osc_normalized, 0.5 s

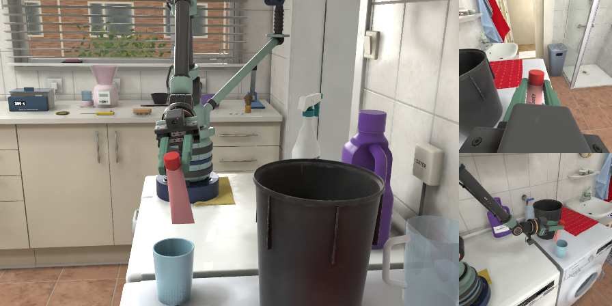R 318 -363 231, 63 -72 -28, -77 -62 -13, 27. Camera 870 -901 475, -60 75 -28, 78 63 1

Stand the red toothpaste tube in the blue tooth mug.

[0.069, -0.083, -0.016, -0.367, -0.053, 0.036, 0.43]
